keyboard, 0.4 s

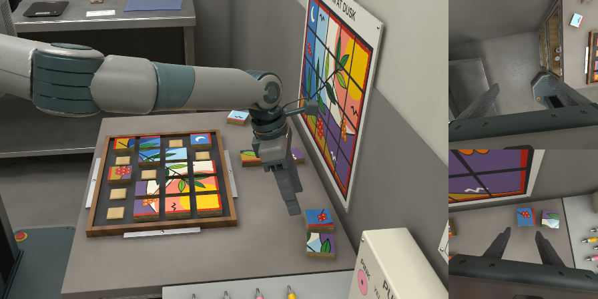R 148 613 762, 33 94 -6, -18 0 -98, 64. L -191 362 1499, 0 100 0, 10 0 -99, 128. Base. Camera 673, 0 54 84, 100 0 0

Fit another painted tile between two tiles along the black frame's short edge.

R> d29 f12 s8 q6 l2
